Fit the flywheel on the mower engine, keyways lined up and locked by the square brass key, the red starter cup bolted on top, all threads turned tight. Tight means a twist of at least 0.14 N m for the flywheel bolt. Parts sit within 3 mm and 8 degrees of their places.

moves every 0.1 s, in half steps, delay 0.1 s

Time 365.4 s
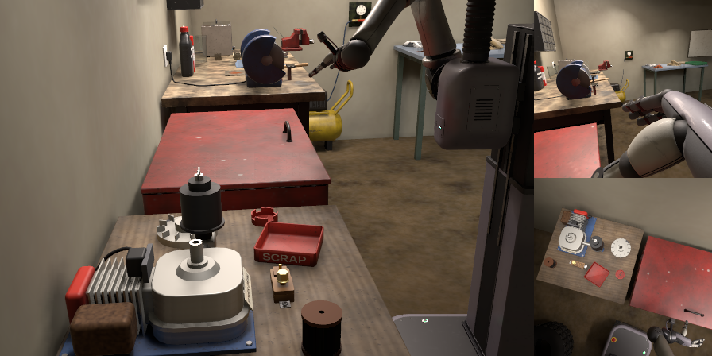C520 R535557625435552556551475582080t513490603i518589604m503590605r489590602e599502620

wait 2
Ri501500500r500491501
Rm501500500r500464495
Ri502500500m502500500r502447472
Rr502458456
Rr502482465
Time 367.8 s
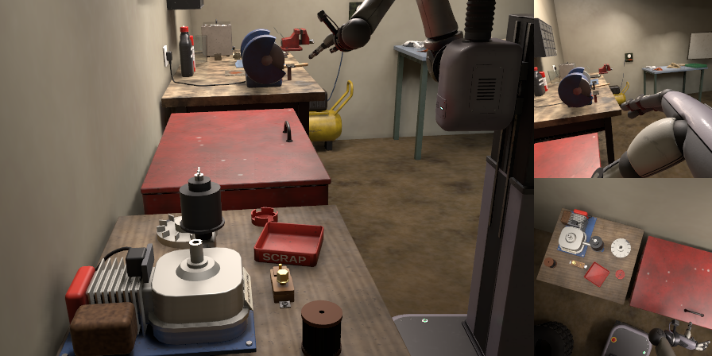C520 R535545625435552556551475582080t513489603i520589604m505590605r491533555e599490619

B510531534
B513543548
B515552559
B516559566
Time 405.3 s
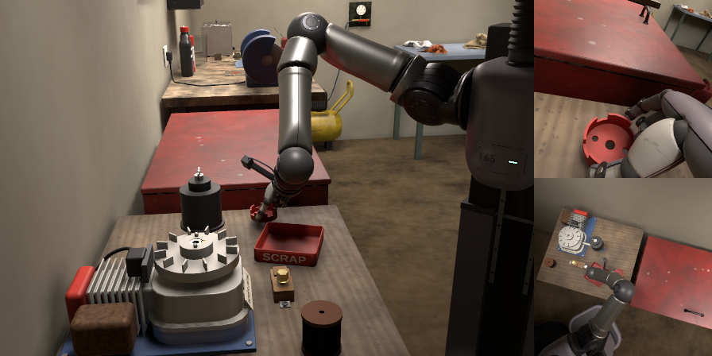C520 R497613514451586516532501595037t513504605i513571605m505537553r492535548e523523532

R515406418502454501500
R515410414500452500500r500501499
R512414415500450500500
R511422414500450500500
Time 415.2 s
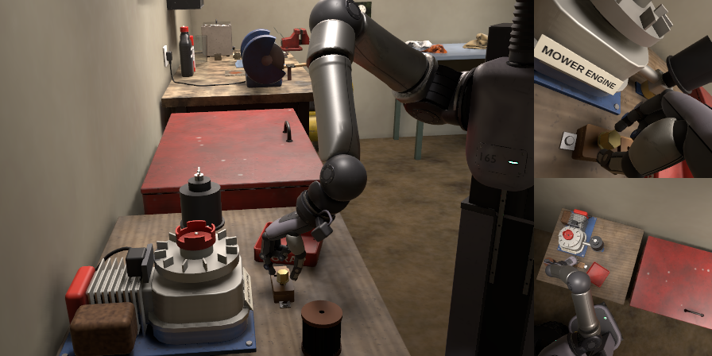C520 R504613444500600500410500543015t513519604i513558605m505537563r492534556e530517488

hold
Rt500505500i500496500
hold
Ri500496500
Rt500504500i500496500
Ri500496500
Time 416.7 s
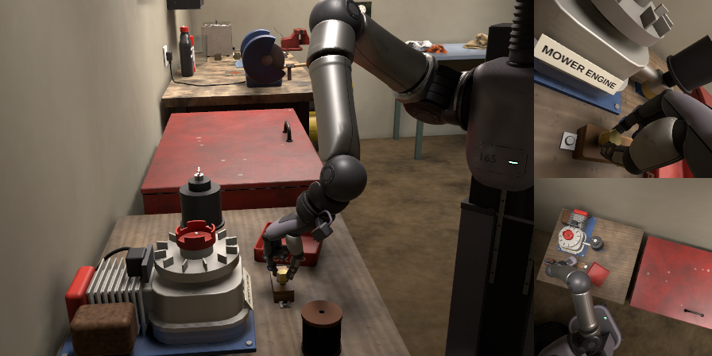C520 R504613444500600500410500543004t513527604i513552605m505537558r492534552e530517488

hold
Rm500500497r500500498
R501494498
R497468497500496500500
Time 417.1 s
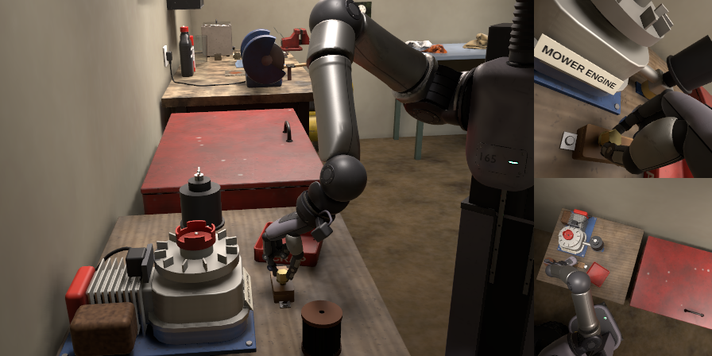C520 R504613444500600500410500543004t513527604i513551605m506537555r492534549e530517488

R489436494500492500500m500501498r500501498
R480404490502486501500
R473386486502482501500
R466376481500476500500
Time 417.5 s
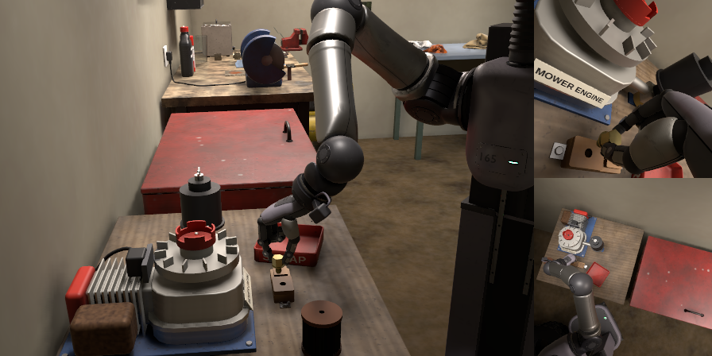C520 R501601442500600500407500537005t513527604i513551605m506538553r492535548e531512494

R459374478500474500500r500501499
R451376476500468500500
R444384473500464500500
R436398470500460500500
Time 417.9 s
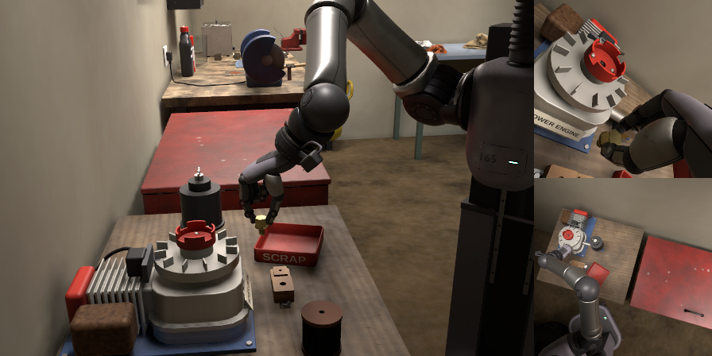C520 R494582439500600500402500522005t513527604i513551605m506538553r492536547e533507502

R432418466500456500500
R428442465501454503500
R426466464501452503500
R428496465501454503500
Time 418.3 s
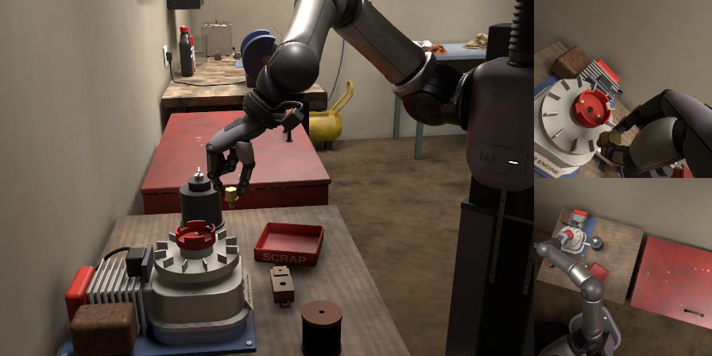C520 R482571433500600500400500497005t513527604i513551605m506538553r492536547e530510504

R431522468500456500500
R448546474500466500500
R464558482499478502500
R484546492499488502500
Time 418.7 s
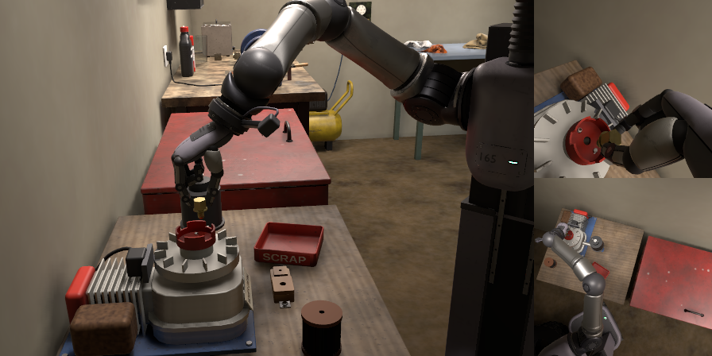C520 R473576429500600501403501477005t513527604i513551605m506538553r492536547e525516502

R495526496
hold
hold
hold
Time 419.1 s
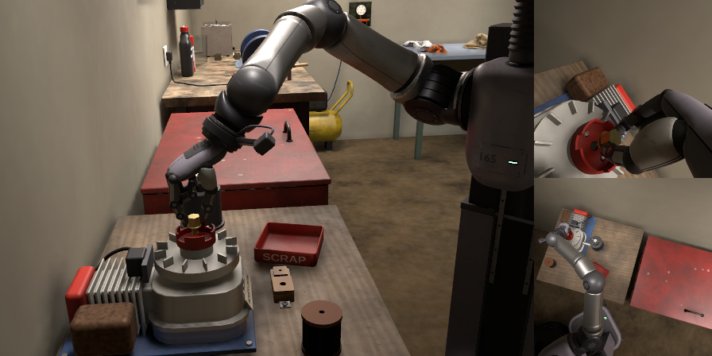C520 R472580428500600500403500475005t513527604i513551605m506538553r492536547e525518502

R502500501
R502504501
R504508501
R504510501
R504512501
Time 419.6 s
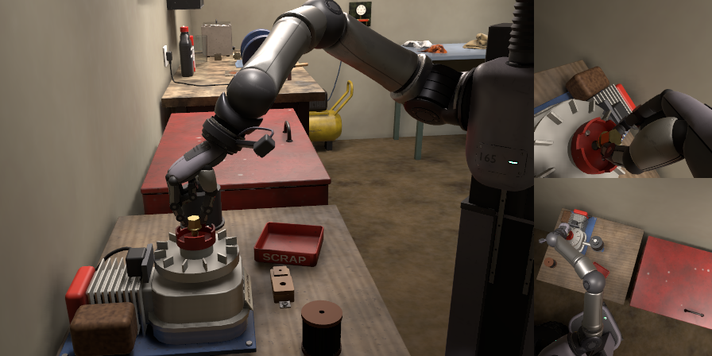C520 R472581428500600501403500475005t513527604i513551605m506538553r492536547e524518502

R502510501
R502510501
R502510501
R504510501
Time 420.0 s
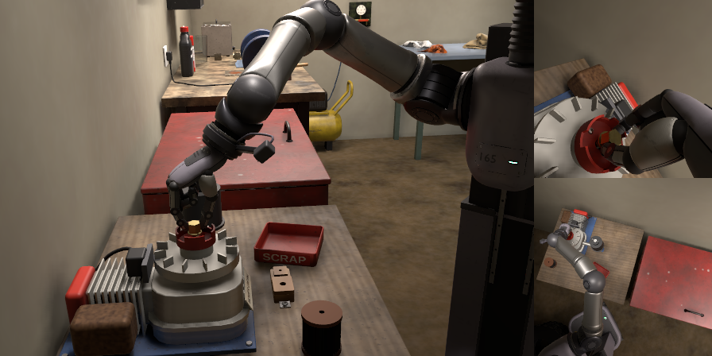C520 R471583429500600500403500475005t513527604i513551605m506538553r492536547e524519502

R504510500
R503506499
hold
R502498501
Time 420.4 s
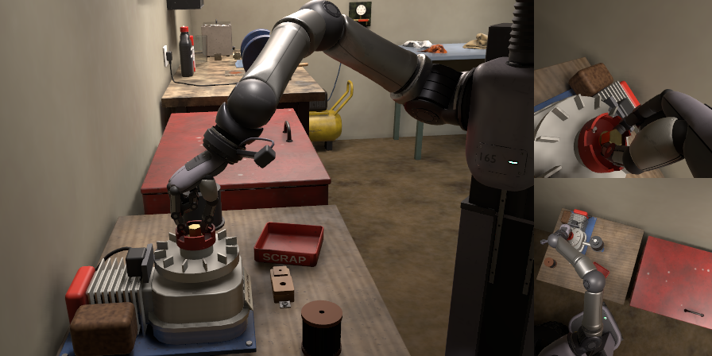C520 R472584429500600500403500475005t513527604i513551605m506538553r492536547e524519501

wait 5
Rt501509497i501491497m500500501r500500501
Rt500498500i500502500m500500502
Rt500495500i501505500r500499502
Rt496497500i504504500m500500502r500499502
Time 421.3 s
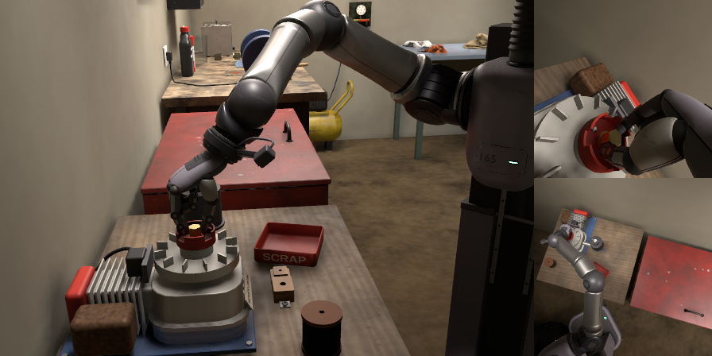C520 R471584429500600500403500475008t513525604i513554605m506538554r492536548e524519502

Rt491500500i508500500m500500502
Rt489504500i510496500r500500502
Rt491505500i509495500
Rt498507499i503493499m500500501
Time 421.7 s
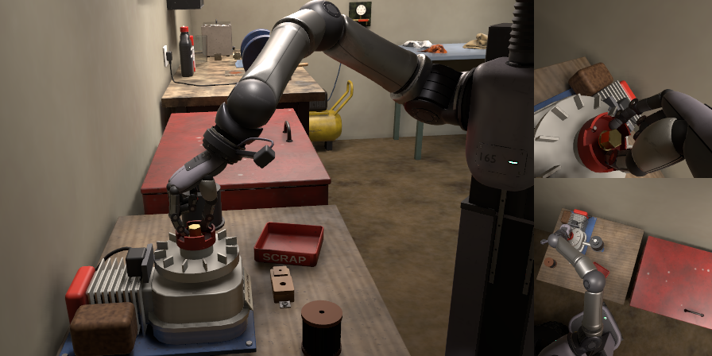C520 R471584429500600501403500475006t502526604i524552605m506538556r492535550e524519502

Rt505510499i497490498
Rt509512498i493488496m500500501r500500501
Rt510507499i494491497
Rt510507499m500500501
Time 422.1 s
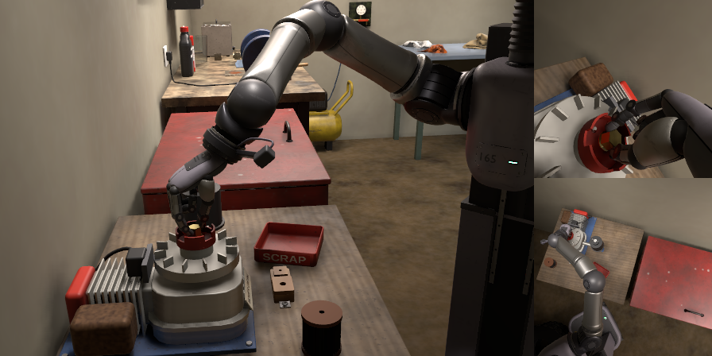C520 R471584428500600500403500475000t504531604i522548605m506538557r492535551e524519501

hold
Rt510509498i496490496
Rt510509497
Rt510510496i495489495
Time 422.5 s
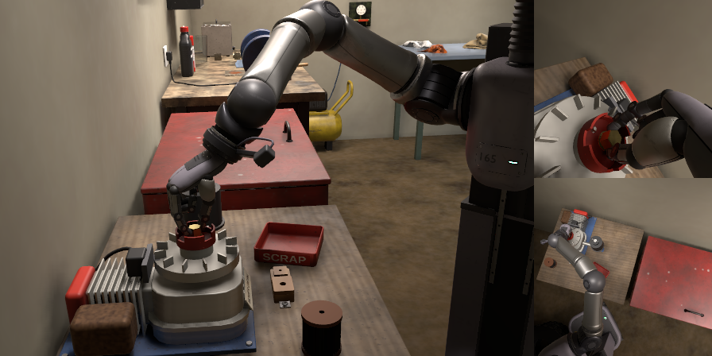C520 R471584429500600500403500475002t507529605i520550605m506538558r492535551e524519502

hold
Rt509512495i497488495
hold
Rt503500500i499501500
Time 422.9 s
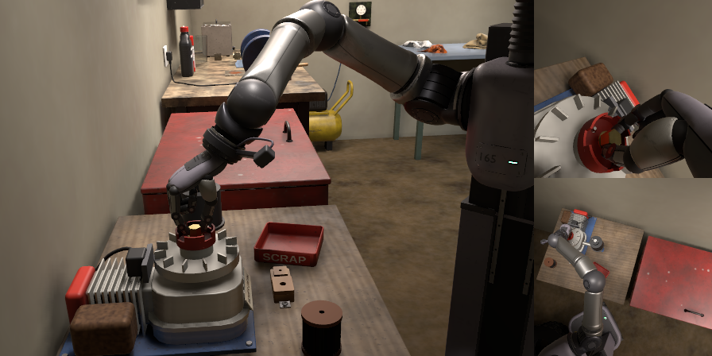C520 R471584429500600501403500475005t513527604i514551605m506538558r492535551e524519502

Rt501497500i499503500
Rt501496500i499505500
Rt499497500i501503500
Rt493499500i506501500
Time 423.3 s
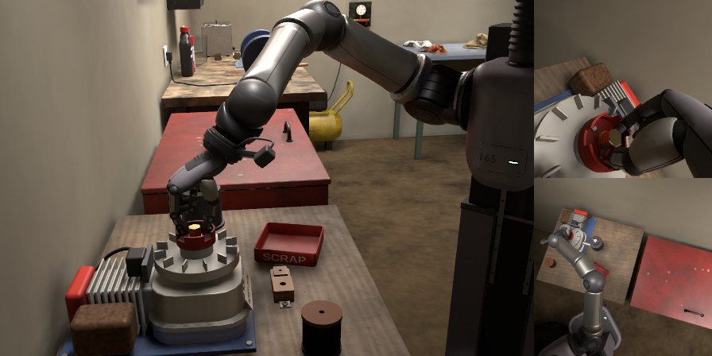C520 R471584429500600500403500475011t514523605i513555605m506538558r492535551e524519502

Rt489503500i510497500m500500501
Rt488506500i510495500
Rt494507499i506494499
Rt502509499i499491498
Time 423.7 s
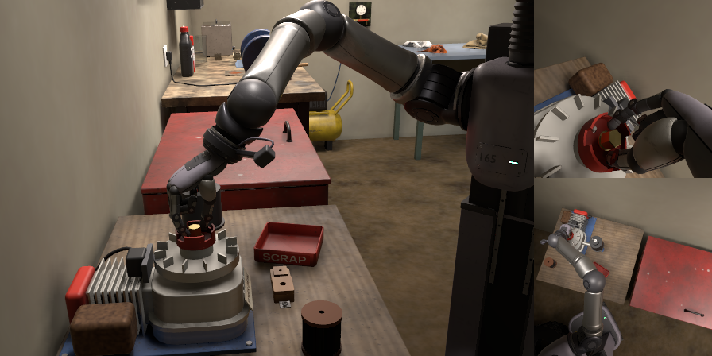C520 R471584429500600500403500475004t501527605i525551605m506538559r492535551e524519501

Rt509512498i495488497
Rt510511498i494488496
Rt510507499i495491497
hold
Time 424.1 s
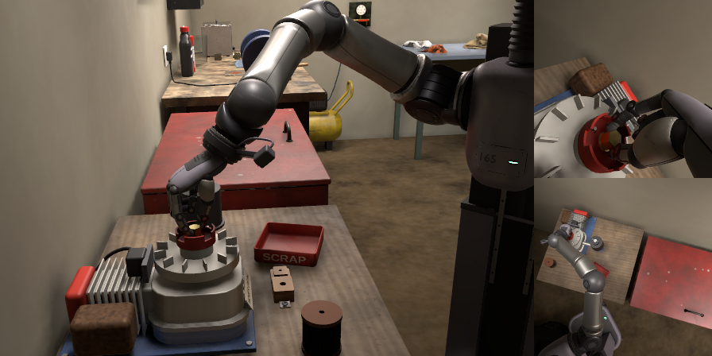C520 R471584429500600500403500475000t504531604i522548605m506538559r492535551e524519501

Rt510508498i495491496
Rt510509497
Rt510510496i496490495
Rt510511496i497489495
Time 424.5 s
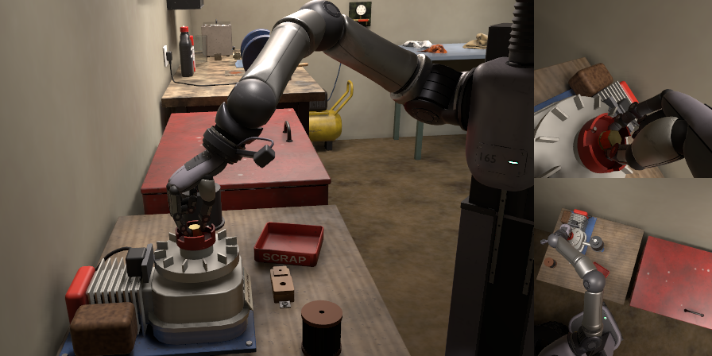C520 R471584429500600500403500475003t508528605i518550605m506538559r492535551e524519502

Ri497488495
Rt508513496
hold
Rt502498499i498502500
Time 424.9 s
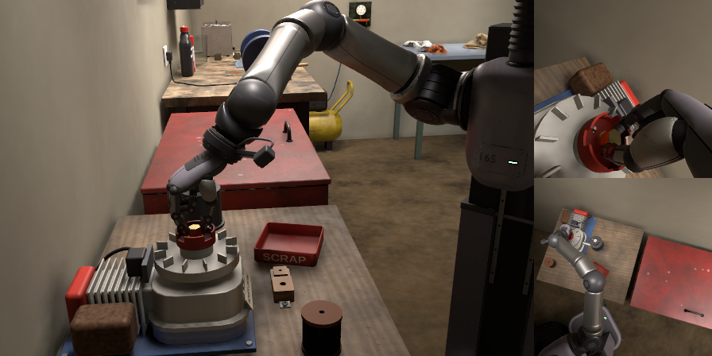C520 R471584429500600501403500475005t512527605i514551605m506538559r492535551e524519502

Rt502496499i498505500
Rt501496500i499504500
Rt496498500i504502500
Rt490501500i509499500
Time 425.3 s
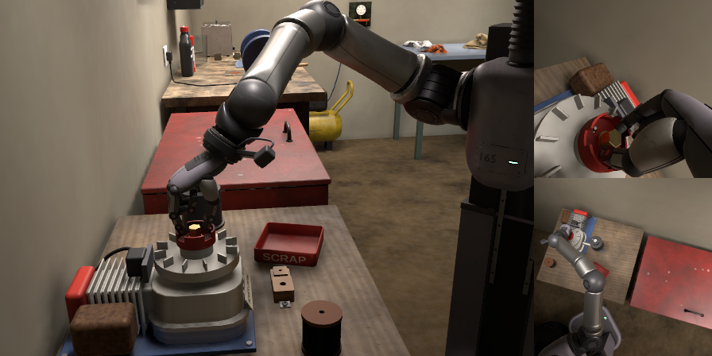C520 R471584429500600500403500475011t512523604i514555605m506538559r492535551e524519501

Rt488505500i511496500
Rt492506500i508494500
Rt499508500i502492499
Rt506511499i496489498
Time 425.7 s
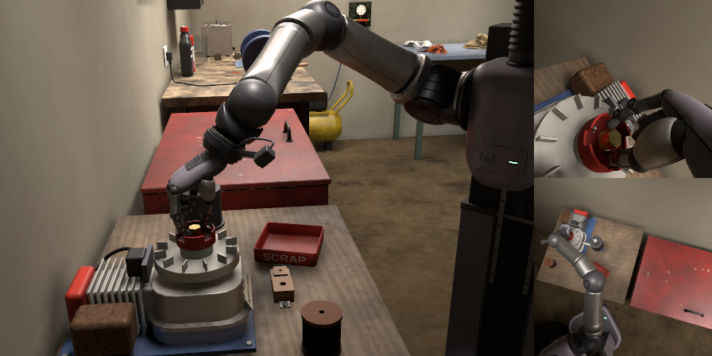C520 R471584429500600500403500475002t502529605i525549605m506538559r492535551e524519501

Rt510512498i494488496
Rt510507499i494491497
Ri495491496
Rt510508498
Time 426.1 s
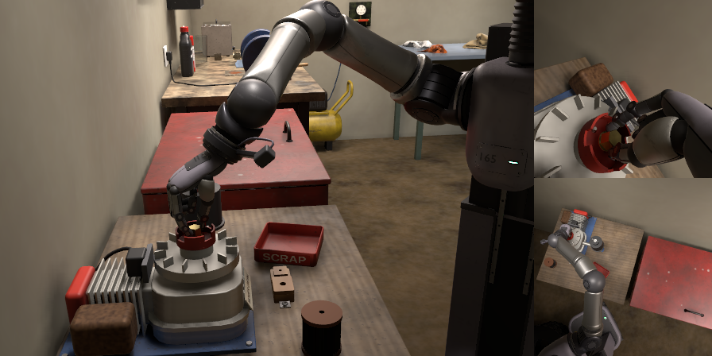C520 R471584429500600500403500475001t505530605i521549606m506538559r492535551e524519501

Rt509509497i496490496
Rt510510496i496490495
Ri496489495
Rt509512495i497488495
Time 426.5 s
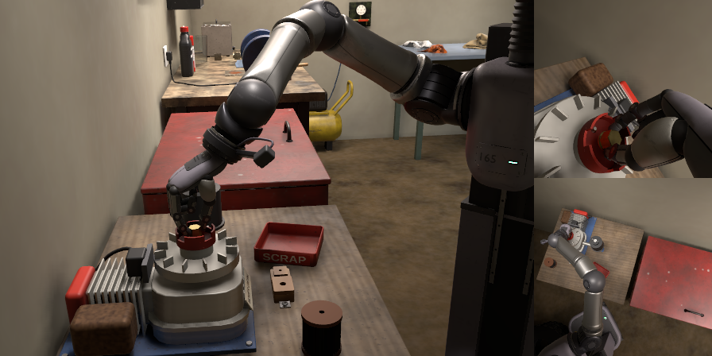C520 R471584429500600501403500475004t509528605i517551605m506538559r492535551e524519502

hold
hold
Rt502500500i498501500
Rt501497500i498504500
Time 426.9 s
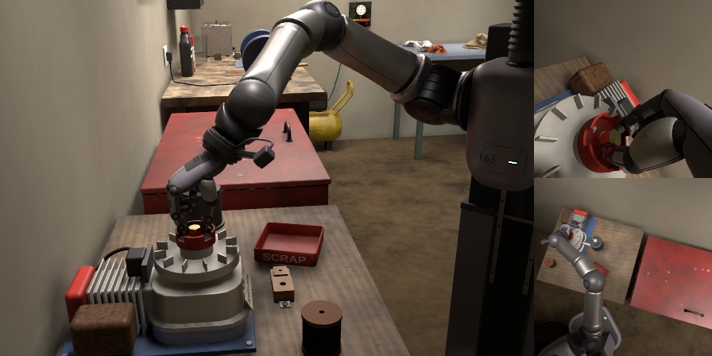C520 R471585429500600501403500475006t513526605i514551605m506538559r492535551e524519502

Rt501496500i499505500
Rt498497500i502503500
Rt492500500i507500500
Rt489504500i511497500
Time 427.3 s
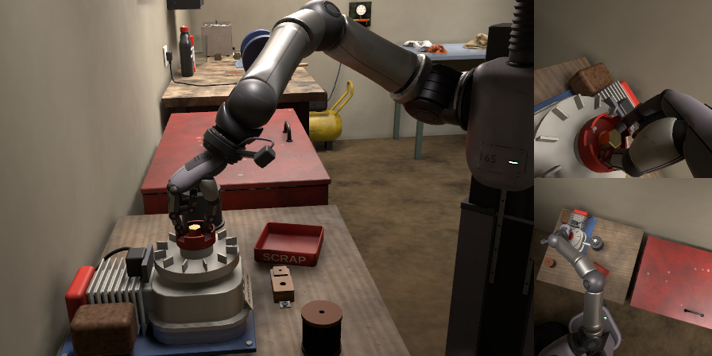C520 R471584429500600500403500475011t510523605i516555605m506538559r492535551e524519501

Rt489506500i510495500
Rt496507499i505493499
Rt504510499i498490498
Rt509512498i494488496
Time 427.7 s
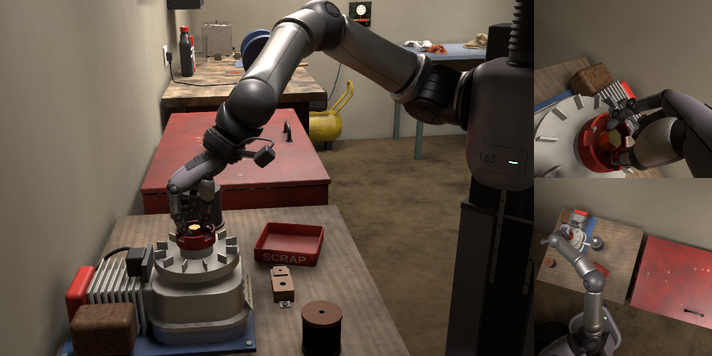C520 R471584429500600500403500475000t502530604i524548605m506538559r492535551e524519501

Rt511508499i494490497
hold
Rt510507498
Ri495490496
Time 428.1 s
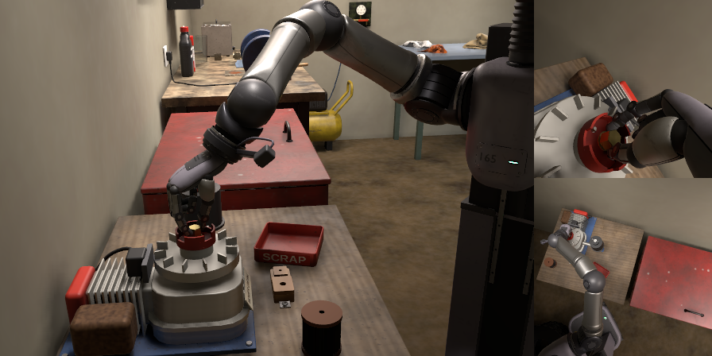C520 R471584429500600500403500475001t506530605i522549606m506538559r492535551e524519502

Rt509509496i495490495
Rt509511496i495489495
Rt509512496
Ri498488496
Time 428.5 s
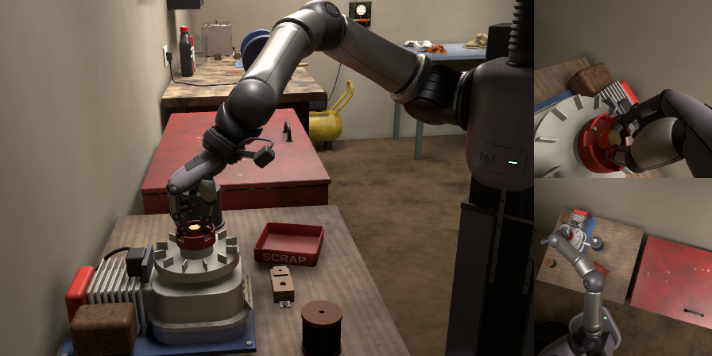C520 R471584429500600500403500475004t510527605i516551605m506538559r492535551e524519502

Rt507514495
Rt503500500i498500500
Rt502498499i499502499
Rt502496499i499504499
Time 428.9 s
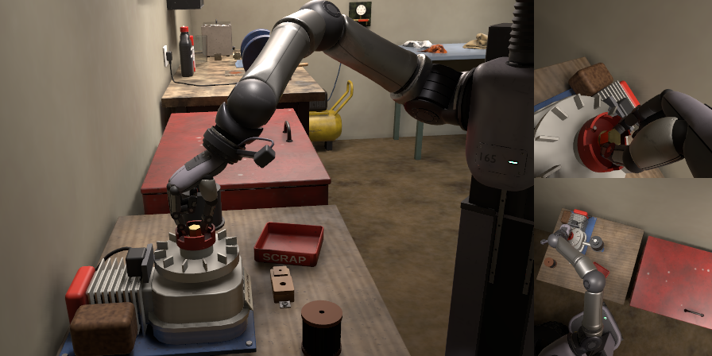C520 R471584429500600500403500475007t513525605i513553605m506538559r492535551e524519502

Rt499497499i500503499
Rt494498500i505502500
Rt489502500i509498500
Rt488505500i511495500
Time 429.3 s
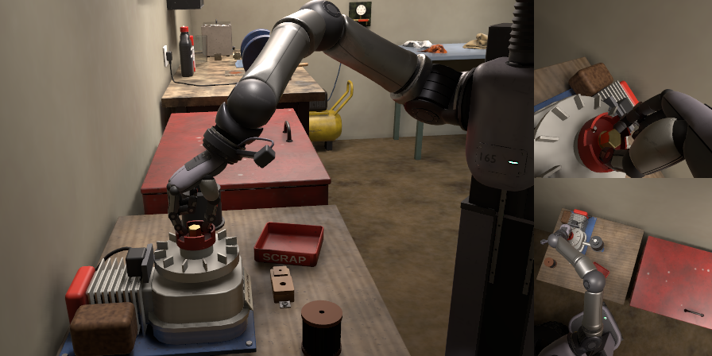C520 R471584429500600500403500475011t508523604i518555605m506538559r492535551e524519502

Rt493507500i507494500
Rt501509500i501492499
Rt507511499i495489497
Rt510512498i494487496
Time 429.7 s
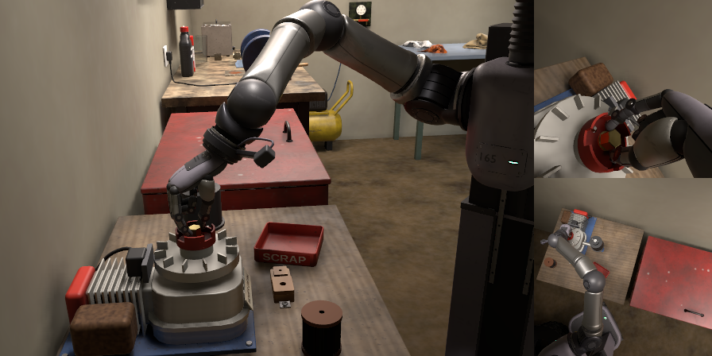C520 R471584429500600500403500475000t503531604i524548605m506538559r492535551e524519501

Rt510507499i495491497
hold
Rt510507498i495491496
Rt510509497i495490496
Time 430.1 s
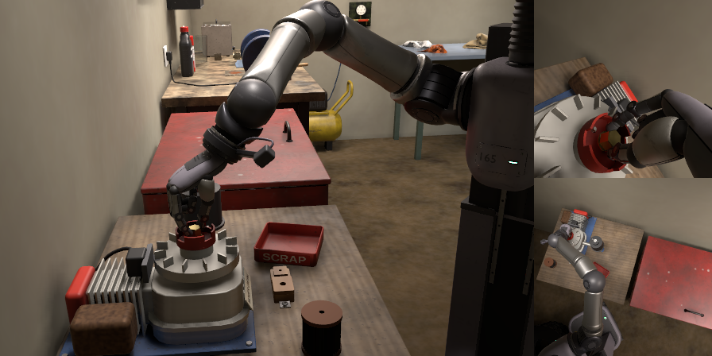C520 R471584429500600500403500475001t506530605i521549605m506538559r492535551e524519502

Rt510510496i495490495
Ri496489495
Rt509512495i497488495
hold
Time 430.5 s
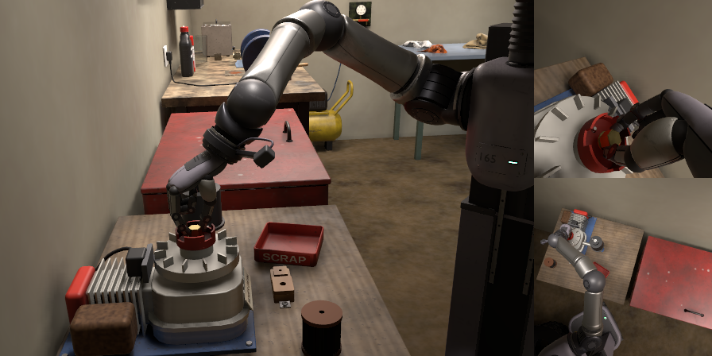C520 R471584429500600500403500475004t511527605i515551605m506538559r492535551e524519502

Ri500488496
R504498500t502499500i499502500
Rt502496500i499505500
Rt501496500
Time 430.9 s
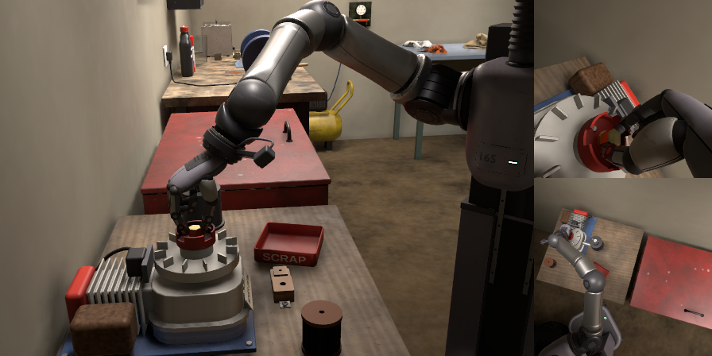C520 R472585429500600500403500475008t513525604i513554605m506538559r492535551e524519502

Rt497498500i503502500
Rt491501500i508499500
Rt488504500i511496500
Rt489506500i509495500
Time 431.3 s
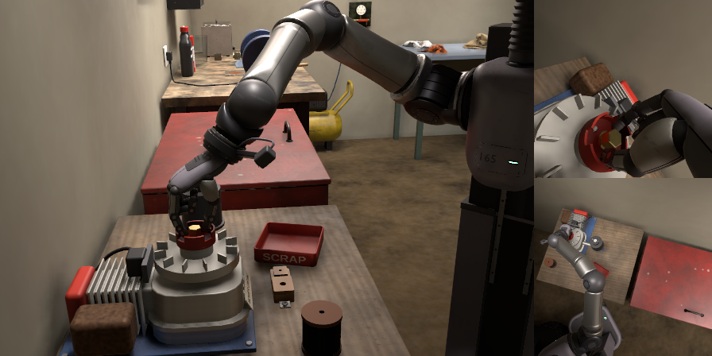C520 R472585429500600500403500475009t506524605i521554605m506538559r492535551e524519501

Rt497507499i503493499
Rt505510499i497490498
Rt510512498i494488496
Rt510508499i494490497
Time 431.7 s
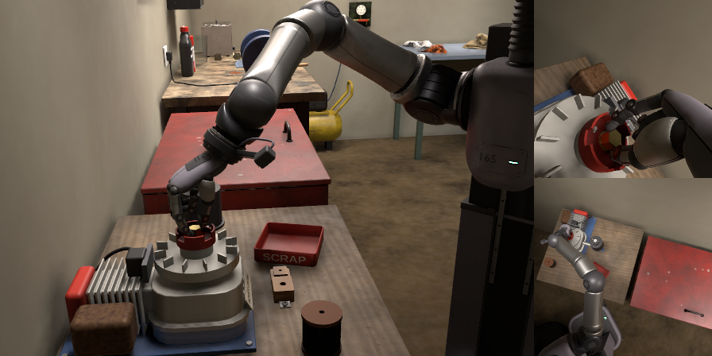C520 R472585429500600500403500475000t503531604i523548605m506538559r492535551e524519501

Rt510507499
Rt510507498i495491496
Rt510509497
Ri496489495
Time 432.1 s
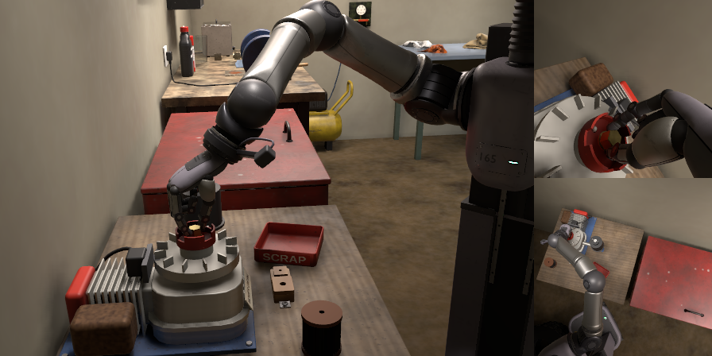C520 R471584429500600500403500475002t507529605i520550605m506538559r492535551e524519502

Rt509511496i496489495
hold
Rt508513495i497488495
hold
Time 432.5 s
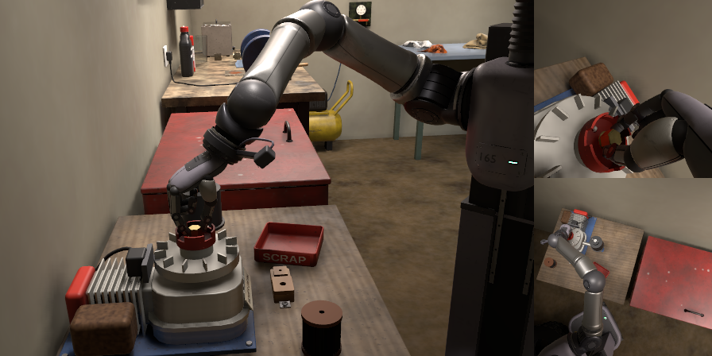C520 R471585429500600500403500475004t512527605i515551605m506538559r492535551e524519502

Rt502500500i498500500
Rt501497500i500503500
Rt501496500i500504500
Rt498497499i501503499
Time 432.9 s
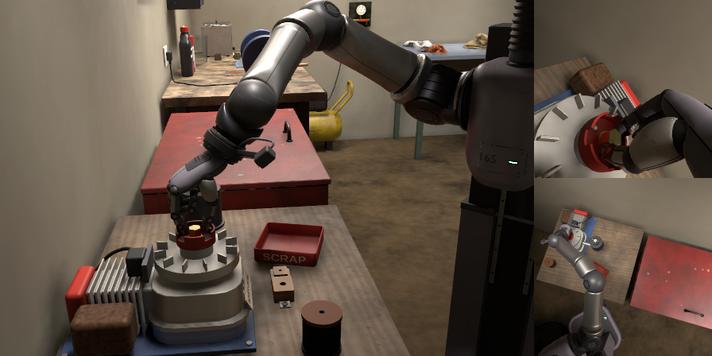C520 R472585429500600500403500475009t514525605i513554605m506538559r492535551e524519502

Rt493499500i506501500
Rt489502500i510497500
Rt489505500i511495500
Rt494507500i506494500
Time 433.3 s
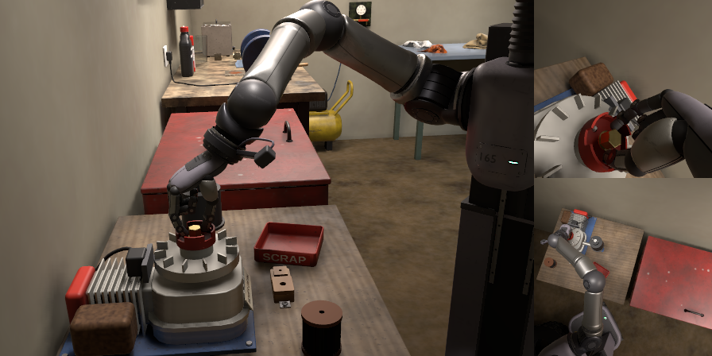C520 R472585429500600500403500475008t503525605i523553605m506538559r492535551e524519501

Rt502509499i499491499
Rt508512498i494488497
Rt510512498i494488496
Rt510507499i495491497
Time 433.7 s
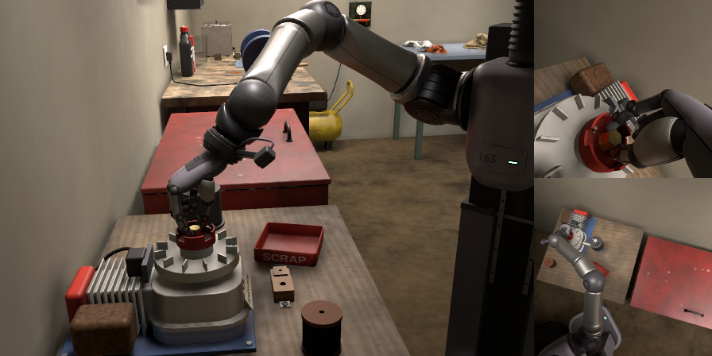C520 R472585428500600500403500475000t504532604i523548605m506538559r492535551e524519501

hold
Rt510507498i495490496
Rt510509497
Rt510510496i496489495
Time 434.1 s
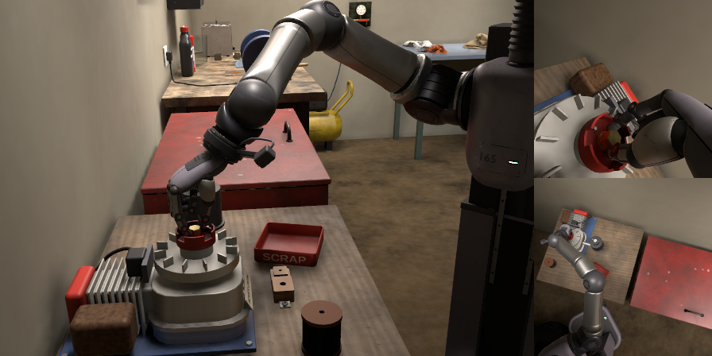C520 R471584429500600500403500475002t507529605i519550606m506538559r492535551e524519502

Ri496489495
hold
Rt507513495
Rt506513495
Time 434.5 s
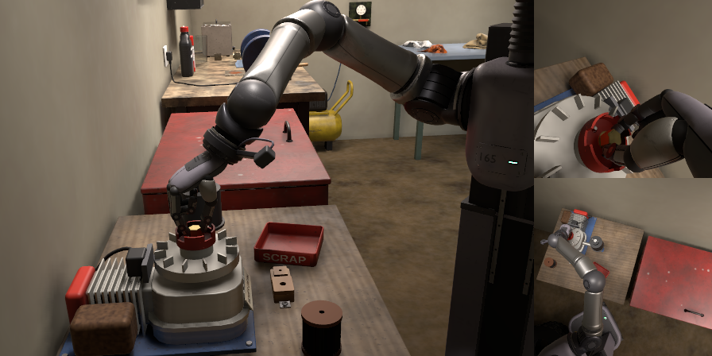C520 R471585429500600500403500475005t512527605i514551605m506538559r492535551e524519502

Rt502498500i498502500
R503498499t502495500i499505500
Rt500496500
Rt496498500i504502500
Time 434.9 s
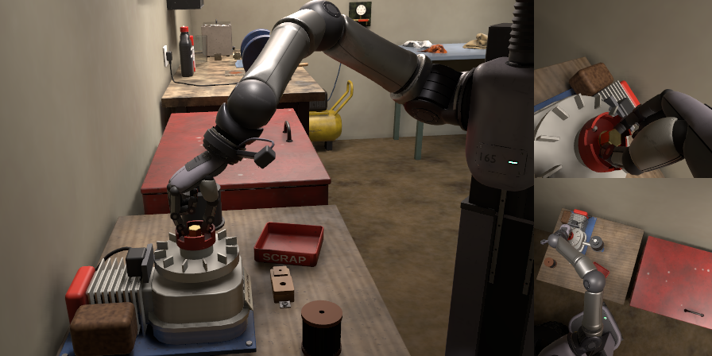C520 R472585429500600500403500475010t514523605i513555605m506538559r492535551e524519501

Rt490501500i508498500
Rt488505500i511495500
Rt491506499i508494499
Rt499508499i502493498
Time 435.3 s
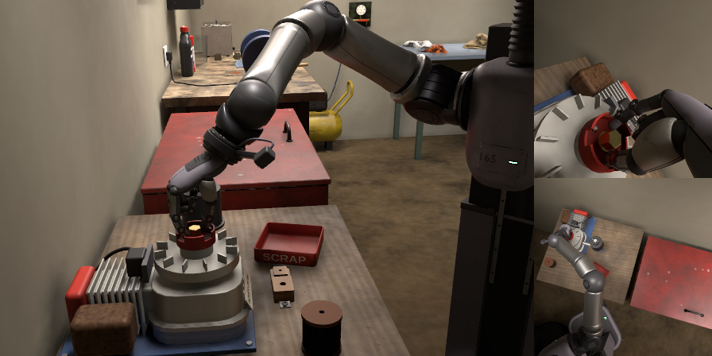C520 R471585429500600500403500475005t501527604i524551605m506538559r492535551e524519501

Rt506511499i496490497
Rt510512498i494488496
Rt511507499i495491497
hold
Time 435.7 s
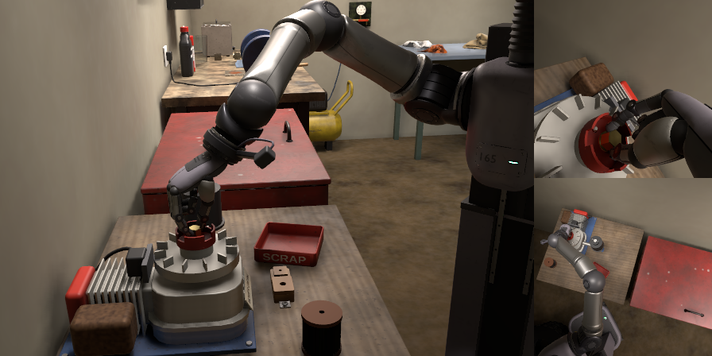C520 R472585428500600500403500475000t504531604i522548605m506538559r492535551e524519501

Rt510507498
Rt509509497i495490496
Rt510510497
Rt510511496i496490495
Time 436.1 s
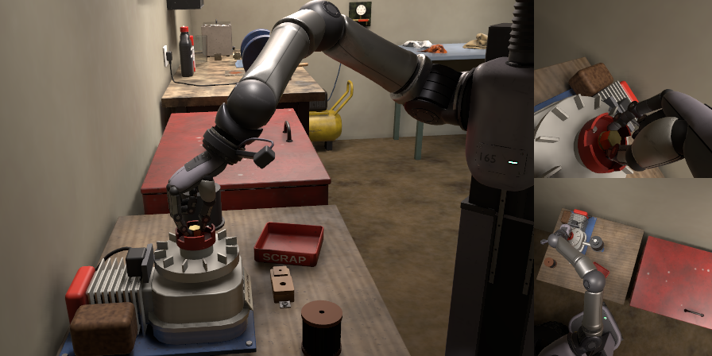C520 R471585428500600500403500475003t507528605i519550605m506538559r492535551e524519501

Ri497489496
hold
Rt507513496
Rt503499500i498501500
